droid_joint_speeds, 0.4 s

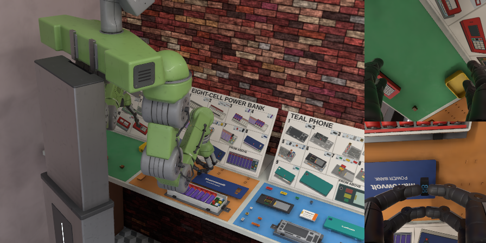R joints -32 -9 40 81 131 131 55, 445 21 45, 13 5 -99, -32 95 1, 6, tips 19 -11 131, 18 11 131, -18 6 130, -18 -6 129. L joints 45 -30 81 62 121 147 -128, 338 456 111, 0 -1 -100, 92 -39 0, 126, tips 18 74 147, 18 -74 147, -18 -74 147, -18 74 147. Torso joints 722. Base. Camera -628 -1095 1029, 58 68 -45, 77 -64 4

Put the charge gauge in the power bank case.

[0.48, -0.63, 0.21, 0.48, -0.01, 0.12, -0.55, 1.00, 0.000, 0.000, 0.000, 0.000, 0.000, 0.000, 0.000, 0.000, 0.000, 0.000, 0.000, 0.000, 0.00, 0.01, -0.01, -0.01, 0.00, 0.00, 0.00, 0.00, 0.000, 0.000, 0.000, 0.000, 0.000, 0.000, 0.000, 0.000, 0.000, 0.000, 0.000, 0.000, 0.000, 0.000, 0.000, 0.000]
